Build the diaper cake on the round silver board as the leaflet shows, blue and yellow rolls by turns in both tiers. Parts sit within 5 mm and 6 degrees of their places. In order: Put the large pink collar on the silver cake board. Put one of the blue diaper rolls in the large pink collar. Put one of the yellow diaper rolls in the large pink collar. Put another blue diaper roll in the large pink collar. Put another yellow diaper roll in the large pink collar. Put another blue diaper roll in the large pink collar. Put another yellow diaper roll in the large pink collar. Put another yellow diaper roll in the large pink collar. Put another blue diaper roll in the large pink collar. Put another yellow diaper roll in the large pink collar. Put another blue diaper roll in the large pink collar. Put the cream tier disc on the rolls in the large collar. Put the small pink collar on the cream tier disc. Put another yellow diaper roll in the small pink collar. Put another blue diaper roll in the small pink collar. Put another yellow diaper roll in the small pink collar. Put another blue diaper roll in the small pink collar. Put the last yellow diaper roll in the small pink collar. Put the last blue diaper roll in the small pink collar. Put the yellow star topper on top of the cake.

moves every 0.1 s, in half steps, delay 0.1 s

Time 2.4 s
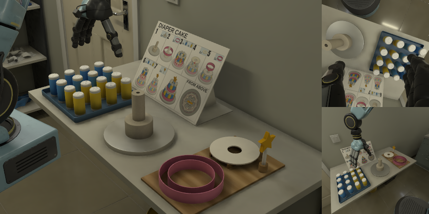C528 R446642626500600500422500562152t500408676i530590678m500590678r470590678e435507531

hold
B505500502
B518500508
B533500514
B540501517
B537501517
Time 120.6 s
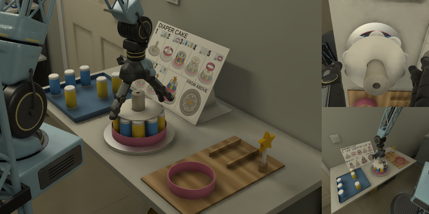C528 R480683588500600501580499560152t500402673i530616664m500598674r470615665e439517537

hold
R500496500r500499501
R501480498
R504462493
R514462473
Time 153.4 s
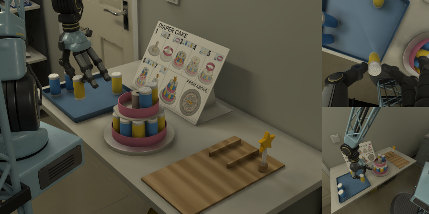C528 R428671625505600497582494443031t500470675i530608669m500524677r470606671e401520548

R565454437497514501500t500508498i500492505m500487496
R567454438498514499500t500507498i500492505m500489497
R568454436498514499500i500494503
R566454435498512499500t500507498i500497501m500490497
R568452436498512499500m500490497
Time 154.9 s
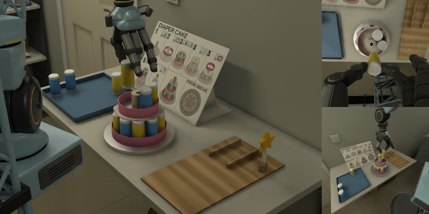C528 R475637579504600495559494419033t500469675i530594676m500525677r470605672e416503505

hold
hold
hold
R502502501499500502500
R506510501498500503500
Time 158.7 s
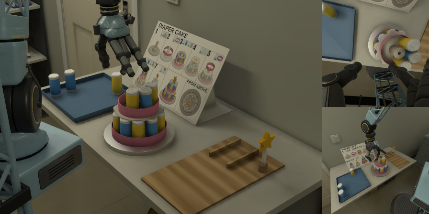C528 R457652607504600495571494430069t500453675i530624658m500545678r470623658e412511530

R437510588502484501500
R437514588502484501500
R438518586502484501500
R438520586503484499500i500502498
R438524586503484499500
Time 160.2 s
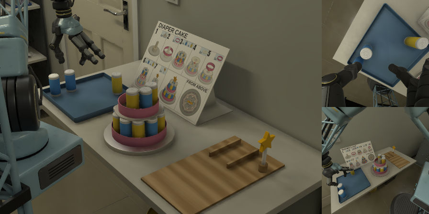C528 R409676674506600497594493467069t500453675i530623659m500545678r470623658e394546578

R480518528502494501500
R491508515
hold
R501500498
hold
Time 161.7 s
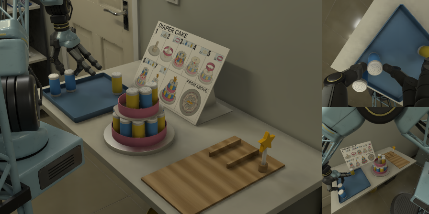C528 R406689678506600498595494469039t500467676i530621660m500529678r470621660e393554584

R499496497t500522492i500495504m500468487r500495504
R502478497t500520493i500492506m500473489r500493506
R506458494500498500500t500518495i500492506m500475491r500494504
R523450479500490500500t500515496i500492506m500479493r500496503
R540452461499480502500t500513497i500492505m500480494r500496503
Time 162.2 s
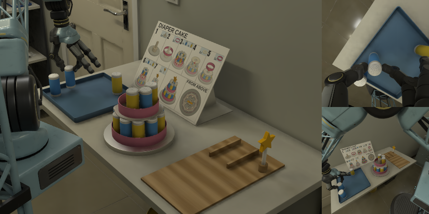C528 R408682676506600499596494472031t500471675i530612668m500525677r470611668e394549580

R555456445499474502500t500512497i500495504m500482495r500495503
R565458437498470499500t500510497m500484495r500498501
R568460432498468499500t500509498i500497502m500487496r500499500
R568462432497468501500t500507498i500498501m500489497r500497502
R571462431497468501500t500506498i500499500m500491497r500495503
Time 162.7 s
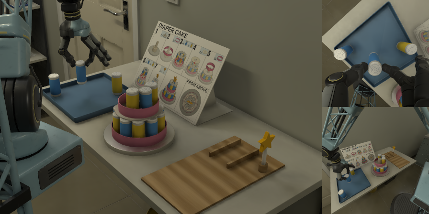C528 R425671659506600500600494501032t500470675i530605672m500525677r470607671e405533566

R567462433500470500500i500499500m500492498r500495503
R565462432500470500500t500505499i500497501m500493498r500498501
R568460432498468499500i500495502r500498501
R570460433497468501500t500506499i500495503m500491498
R567462433497470501500i500494503r500498501
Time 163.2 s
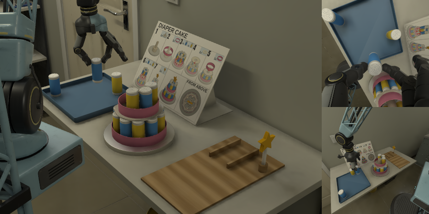C528 R443660640506600503595494531034t500469676i530600674m500526678r470602674e417520549

R567462433497470501500
R567462433498468499500i500498501m500492497r500498501
R568462432498468499500t500505499i500498500m500492498
R568462432497470501500m500493498
R567462433499470502500i500499500
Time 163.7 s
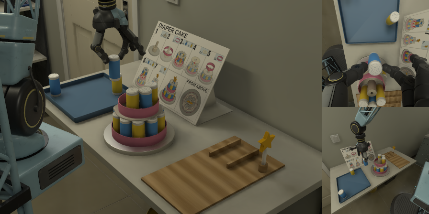C528 R460651624505600504583494555034t500469676i530595676m500527678r470600675e423513535

R567462433500470500500i500501500
R566462435498470499500
R564464438498470499500
R557470446498474499500
R546474453498478499500
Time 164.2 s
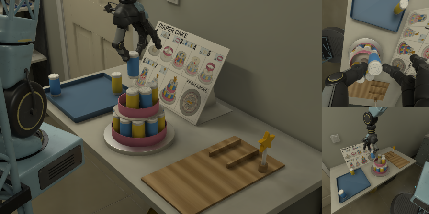C528 R478641606504600505564493577034t500469676i530596676m500527678r470600675e427508519

R534480467499484502500
R525486478499490502500
R515494488498494499500
Ri500501499m500494498
hold
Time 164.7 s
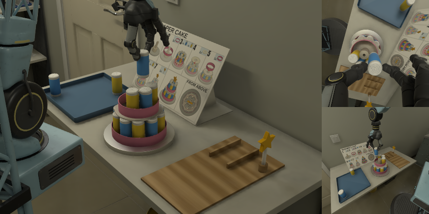C528 R484637599503600505554494584035t500469676i530596676m500527678r470600675e428506514

R500500500
Rt500506498m500492498
R499502497502500501500i500499501m500491498
R499510497503500502500t500507498m500489498r500499500
R499524497t500507498m500489497
R499540497r500499500
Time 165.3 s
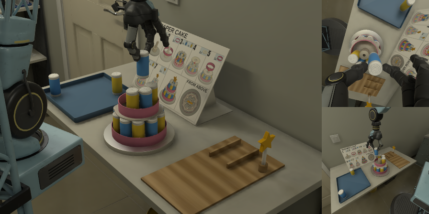C528 R484638598503600506554493584034t500470676i530596676m500527678r470599675e428506513

R500550500t500506498i500499500m500490497r500497501
R501550498m500492498
R501548498t500505499
R501548498i500501499
R501548498i500502499
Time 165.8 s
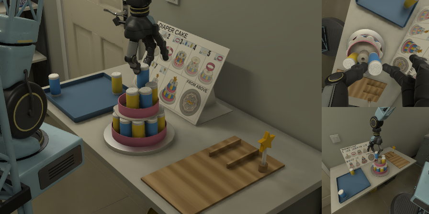C528 R484652598502600506554494584034t500470676i530594676m500527678r470596676e433509521

R501546498r500501500
R501538498m500493498
R501530498i500502499r500502499
R501516498
Ri500503499r500502499
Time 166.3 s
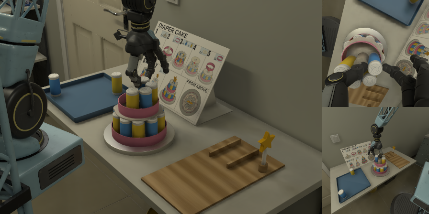C528 R485662598502600506554494584034t500469676i530596675m500527678r470597675e436512526

Rr500502499
hold
Rt500504499m500494499r500500499
R500502500t500501500i500499500m500498500r500499500
Rt500499500m500501500
hold
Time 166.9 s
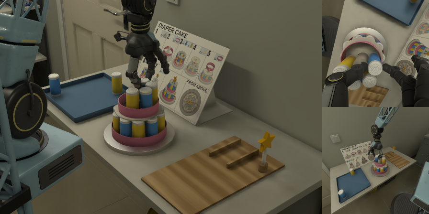C528 R485662598502600507554493584036t500469676i530599674m500528678r470598674e436512526

R500502500t500499500m500501500
Rt500499500
R500500500t500497500m500503500
R500496500t500492500i500509495m500507500r500509496
R500492500t500490500i500517490m500511499r500517490
R500480500t500489500i500519488m500511500r500519488
R498468503t500490500i500516489m500510500r500515489
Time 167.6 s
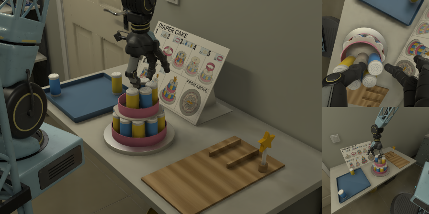C528 R485661598502600506554493584054t500460676i530610668m500538678r470610668e435511525

R491468523i500510493r500510492
R483476543500498500500t500496500i500506495r500506495
R473500566500494500500i500503497r500504497
R465520580498492499500
R463530587498492499500r500501499
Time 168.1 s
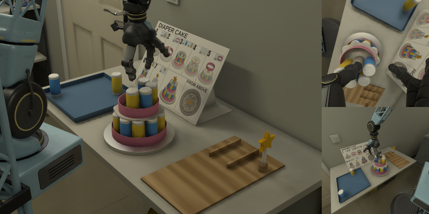C528 R481656607502600507553493585069t500453676i530623658m500545678r470624658e434512527

R462532589500492500500
R463530587503492499500
R464530588501494498500r500503497
R464530588501494498500
R463530587500492500500e491540565
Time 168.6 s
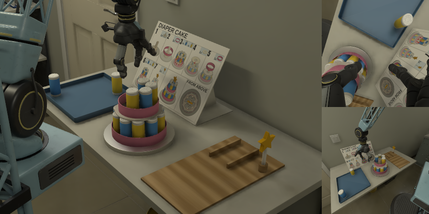C528 R470665633502600505546494588069t500453676i530624657m500545678r470622660e435523549

R461530586502492501500
R463530587503492499500
R464530586501492498500
R464528581501492498500
R469524573503494499500
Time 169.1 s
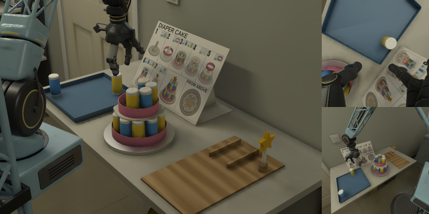C528 R461673655502600505540495591069t500453676i530624657m500545678r470622659e433533564

R475520560503496499500
R483514543501496498500
R487510529
R493506515
hold
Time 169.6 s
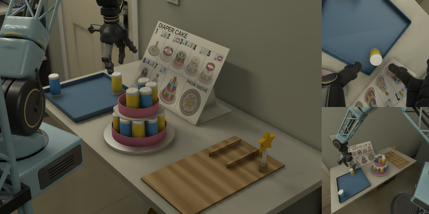C528 R455678670503600505536495593069t500453676i530624657m500545678r470622659e430543574

hold
hold
R501516498t500502500m500498500r500502498
R503534499t500505500m500495500
R502542501t500509500m500491500
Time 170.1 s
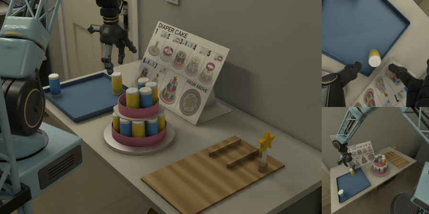C528 R455679670503600505536494593069t500453676i530624657m500545678r470622659e430544575

R500538500t500511500m500489500r500503497
R499526497502498501500t500512500m500488500
R501518498t500504500m500498500
R503510499500500500500t500508498i500498502m500489497r500502498
Rt500502500i500501500m500498500r500504496
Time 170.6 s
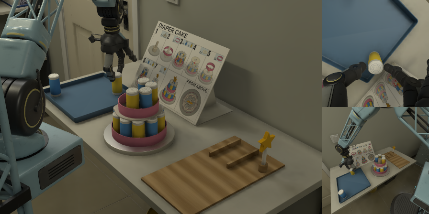C528 R455688670502600506536494593044t500465676i530624657m500532678r470621660e432548578

Rt500505500m500496500r500504496
R500494500t500506499i500499501m500491498r500504497
R499478497t500516495i500494505m500475491r500500499
R501458491t500522492i500493506m500465485r500496503
R508446472t500519493i500492506m500471488r500492506
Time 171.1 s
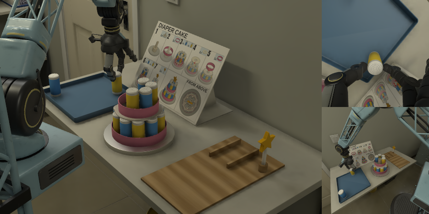C528 R455687670502600505536494593036t500468676i530623659m500528677r470621660e432547577

R514444450t500519494i500492506m500474490r500492506
R518444429t500517495i500492506m500477492r500492506
R521444417t500515496i500492505m500479493r500492505
R524446411t500513496i500492505m500480494r500492505
R524448411i500492505m500481494r500492505
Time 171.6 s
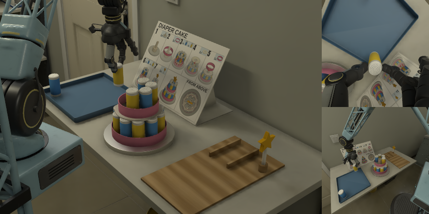C528 R459671653503600506536493593031t500471675i530609669m500525677r470608669e432529559

R523448413t500511497i500492505m500483495r500492505
R523446413t500510497i500492505m500484495r500493504
R523446413499502502500i500494503m500485496
R523446413t500509498m500486496
R524448411r500498501
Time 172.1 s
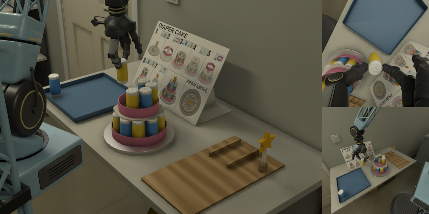C528 R465656629502600507536493593033t500470675i530598675m500526677r470599675e431515536

R523448413t500508498i500497501m500486496
R522448415m500487496
R521450417t500508498m500488496r500499500
R519456427t500507498
R516462439r500499500
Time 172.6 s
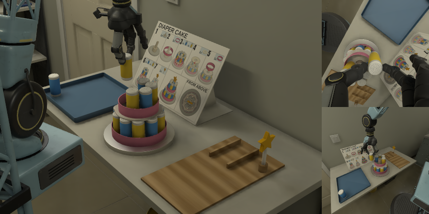C528 R471642606503600507536493593033t500470675i530595676m500526677r470597676e426506515

R513472456m500489497r500498501
R510480469
R505490484
hold
hold
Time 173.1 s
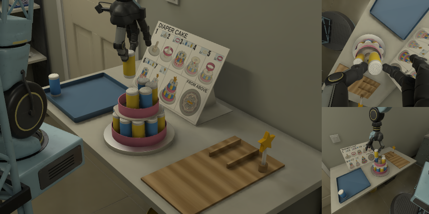C528 R473637597502600506536493593034t500470675i530595676m500527678r470595677e424505508

hold
R501504498497500501500
R502510497
R503524499
R501538498
